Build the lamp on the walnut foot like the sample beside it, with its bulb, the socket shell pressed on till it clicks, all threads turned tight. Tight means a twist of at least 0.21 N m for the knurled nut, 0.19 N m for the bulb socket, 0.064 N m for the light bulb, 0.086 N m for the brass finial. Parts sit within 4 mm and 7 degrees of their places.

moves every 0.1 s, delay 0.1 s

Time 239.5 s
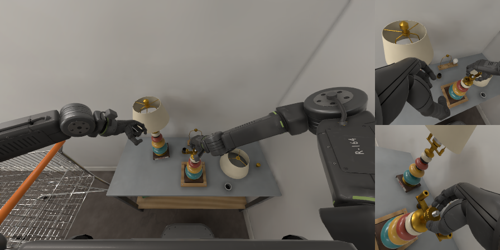C548 R511635332500600500454500589025t512520605i521557606m505557606r492534555l482533549e587552305 L460595322564572474497469405023t513485591i514436591m505463563r492467555l482467550e375551260 E500548

R501500498499555500500t501503499i499497499m500498499e467516513
R500500498499567500500t502509498i499496498m500497498r500500499e443499520
R500500498500571499500t502515497i498494498m500495497r500500497l500500498e426479521 Le501499503
R500499498501561499500t502515496i499493498m500493497e429472516
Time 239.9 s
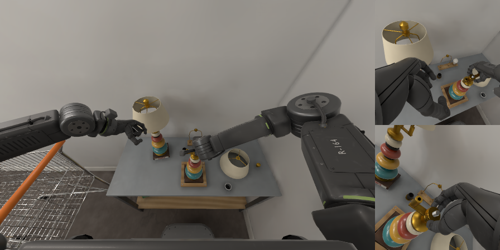C548 R511636331499600498515502599023t512521604i520556605m505556605r492534554l482533549e574554310 L460596321564572474497469405023t513485591i514436591m505463563r492467555l482467550e374551260 E500548

R501498498502545498500t502510498i499495499m500495499r500500499e441471509 Le499499502
R501498499502520499500t501503500i500498500m500498500r500500501l500500501e461472503
R502499499501496499500t501498500i500501500m499500500r500500502
R502499499500468500500t501498500m500501500e510482497
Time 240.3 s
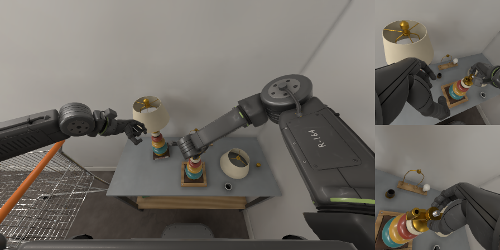C548 R511635332500600500545500590025t511520604i521557606m505558606r492533554l482533549e560544312 L460595321564572474497469405023t513485591i514436591m505463563r492467555l482467550e375551260 E500548

R502499499500447500500t501497500i500502500l500500501e536492494
R501499498500433500500m500501500e559504490
R502500498500429500500e572517484
R502499498501439500500t500501500i500502500m500502500e566522482
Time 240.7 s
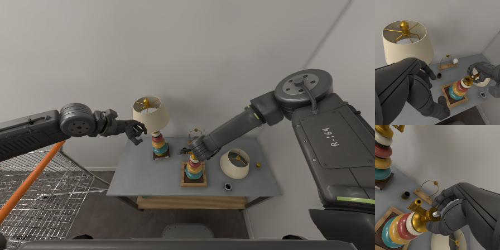C548 R511636331500600499479502598029t512518604i521559606m505559606r492534555l482533549e573545310 L460596322564572474497469405023t513485591i514436591m505463563r492467555l482467550e375551260 E500548

R502499499502455501500t501504500i499496500m500496500r500500501e551523483
R502498499502480501500t501506500i499494500m500494500e533525488
R501499499501504501500t500505500i500493500m500494500e516528493
R501500499500532501500t500503500i500497499m500498499e494527502
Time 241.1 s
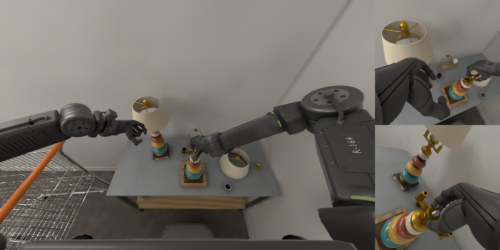C548 R511635332500600500458500591024t512520605i521556606m505556607r492533555l482533550e586552305 L460596321564572474497469405023t513485591i514436591m505463563r492467555l482467550e374551260 E500548

R501500498499553501500t500508498i499495498m500496497r500500499e468516512
R501500498499567500500t502514496i498494497m500494496r500500497l501500498e443499520
R500500498500571500500t502515496i498492498m500493497e426480521 Le500502502
R500499499501562499500t502513497r500500497e427471516
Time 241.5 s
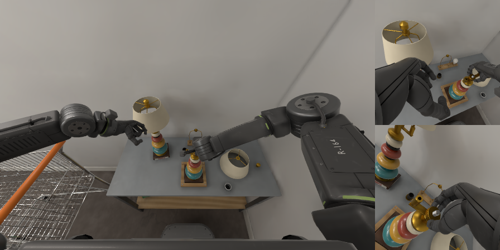C548 R511636331499600498515502599022t512522604i520556605m505557605r492533553l482533548e574554310 L460596322564572474497469405023t513485591i514436591m505463563r492467555l482467550e374551260 E500548

R501498499502545499500t502510498i499494499m500495499l500500499e440471510 Le500500501
R501498499502520499500t501503499i500498499m500498499r500500501l500500501e461474503
R502498499501496499500t501499500i500501500m500500499 Le501498501
R502499499500469500500t501499500i500502500m500501500l500500501e509483497
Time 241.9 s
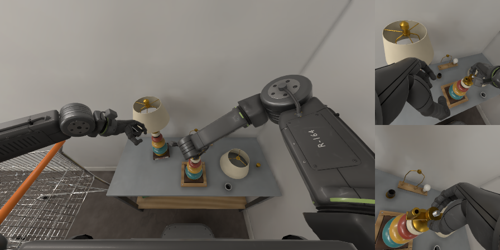C548 R511635331499600500547500588024t511520604i520557605m505558605r492533553l482533548e560545312 L460596321564572474497469405023t513485591i514436591m505463563r492467555l482467550e375552260 E500548

R502499499500448500500t501498500i500502500m500502500e535492494
R501500499500433500500i500502500e561506489
R502499498501429500500e571516484
R502499498501439500500e566523482
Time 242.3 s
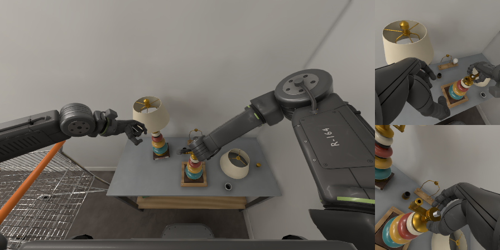C548 R511636331500600499478501598028t512518604i520560606m505559605r492533553l482533548e574544309 L460596322564572474497469405023t513485591i514436591m505463563r492467555l482467550e375552260 E500548

R503498499502456501500t501503500i500496500m500497500r499500502l500500502e551523483
R502499499501481501500t501505500i500494500m500495500e533526488
R501499500501505501500t501505500i500494500m500495500
R500500499500532500500t500502499i499497499m500499499
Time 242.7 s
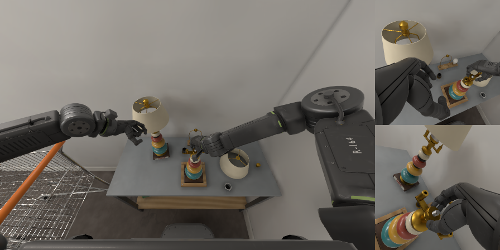C548 R511635332500600500456500590024t512520605i521557606m505557606r491533555l482533550e586552305 L460596321564572474497469405023t513485591i514436591m505463563r492467555l482467550e374552260 E500548

R501500499500553500500t501508498i499496498m500498498r500501499l500500499e469517512
R501500498500567500500t502513497i499494498m500496498r500500497l500500498e446502519
R501499498500571500500t502514497i499493498m500495498l501500498e428480521 Le501500502
R500499499501561499500m500494498r500500498l501500498e428471516
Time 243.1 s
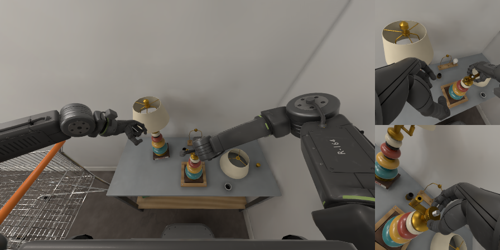C548 R511636331499600498515502599022t512522604i521557605m505557605r491534553l482533549e574554310 L460596322564572474497469405023t513485591i514436591m505463563r492467555l482467550e374552260 E500548

R501498499502545499500t502509498i499494499m500495499e440470510 Le499500501
R501498499502520499500t501503500i500498500m500498500l500500501e462473503
R502498499501496499500t501499500i500501500m500501500r500500501 Le500496501
R502499500500469500500t501498500i500501500e509482497
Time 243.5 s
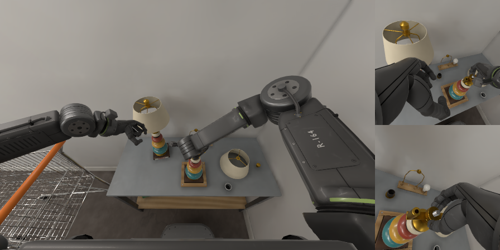C548 R511635331499600500547500588024t511521604i521557606m505558605r491534553l482533548e560545312 L460596321564572474497469405023t513485591i514436591m505463563r492467555l482467550e375552260 E500548

R502499499500447500500t501498500i500502500m500502500e535490494 Le500495501
R501500499500433500500m500501500e561507489
R502499498500429500500e571516484
R502499498501439500500e566522482
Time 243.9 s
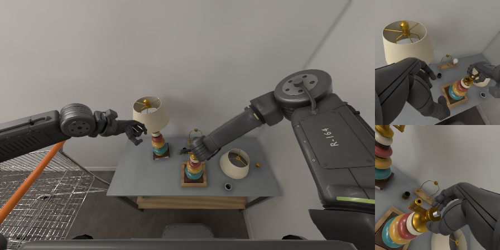C548 R511636332500600499488501599028t512519604i521559606m505559605r491534553l482533549e574545310 L460596322564572474497469405023t513485591i514436591m505463563r492467555l482467550e375552260 E500548

R502498499502455501500t501503500i499496500m500498500r500500502l500500501e551522483
R502499499502480501500t501505500i499493500m500495500e533526488
R501499500501504501500t501505500e516528493
R501500499500532501500t500503500i499496499m500499500e494527502
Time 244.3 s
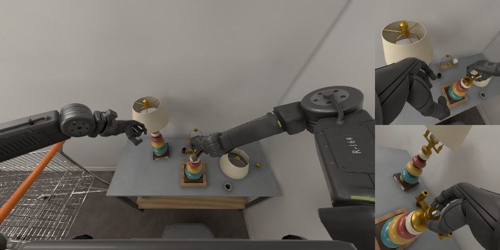C548 R511635332500600500458500591024t512520605i521556606m505557606r491534555l482533550e586552305 L460596321564572474497469405023t513485591i514436591m505463563r492467555l482467550e374551260 E500548

R501500499499553500500t500509498i499495498m500498499r500500499l501500499e468517512
R501500498499568500500t502514496i499493498m500496498r500500497l501500498e444499520
R500500498500571500500t503514496i499493498m500495498e427480521 Le500501501
R501499499502561499500t503515496i498491497m499493497r500500498l500500498e429472516
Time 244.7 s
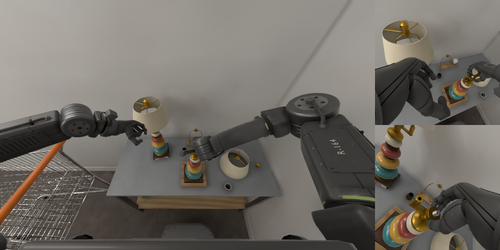C548 R511636332499600498516502599022t511522604i521556606m506557605r492534553l482533548e574554310 L460596322564572474497469405023t513485591i514436591m505463563r492467555l482467550e375551260 E500548

R501499499502544499500t502511497i499493498m500495498e440470509
R501499499502520499500t501503500i500498500m500498500l501500500e463473504
R502498499501496499500t500499500i500501500m500501500r500500501l500500501
R502499499500469500500t501499500i500502500m500501500
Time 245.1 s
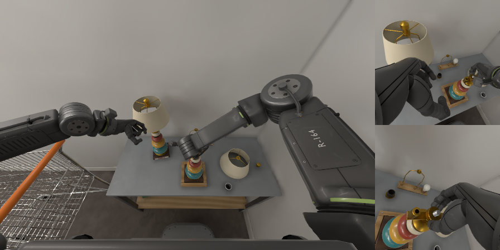C548 R511636331499600500547500588024t510521604i521557606m505558605r492533552l482533548e560546312 L460596321564572474497469405023t513485591i514436591m505463563r492467555l482467550e375552260 E500548

R502500499500447500500t501498500i500502500m500502500e535490494
R501499499500432500500t501498500i500502500m500502500e559503489
R502499498500428500500i500502500e573517483
R502498499501439500500i500502500e566522482
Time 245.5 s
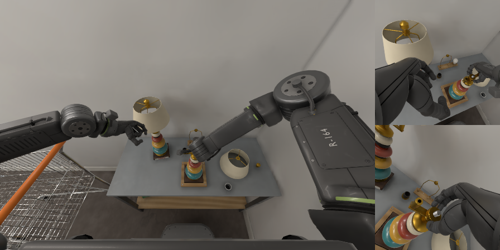C548 R511636332500600499488501599029t512518604i521559606m505560605r492533553l482533548e573545310 L460596322564572474497469405023t513485591i514436591m505463563r492467555l482467550e375552260 E500548

R503498499501454501500i499502500r500500501l500500501e550521483
R502498499502472501500t501500500i499501500r500500502
R501499499i499500500
hold
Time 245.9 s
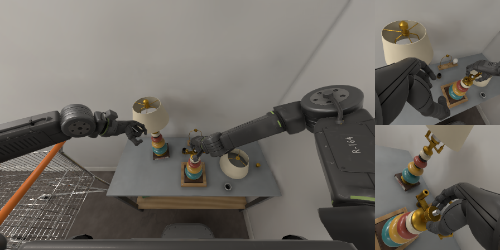C548 R511636331500600500449500586030t512518604i520561606m505560605r492533555l482533549e585549305 L460596322564572474497469405023t513485591i514436591m505463563r492467555l482467550e374552260 E500548

Rl501500501
hold
hold
R501500499500508500500t500503500i500495499m500497500e503514499 Le501499502
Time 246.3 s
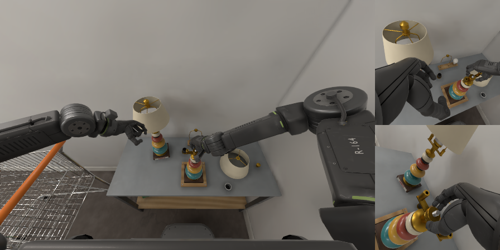C548 R511636332500600500448500586030t512518604i520561606m505560605r492533555l482533550e586550305 L460596322564572474497469405023t513485591i514436591m505463563r492467555l482467550e375552260 E500548

R501500499500519500500t500505500i500493499m500495500
R501500499499538500500i500494500m500495500
R501500499499555500500t500499500i500501500m500497500e468515513
R500500498499568500500t501506499i499498499m500499499e444499520
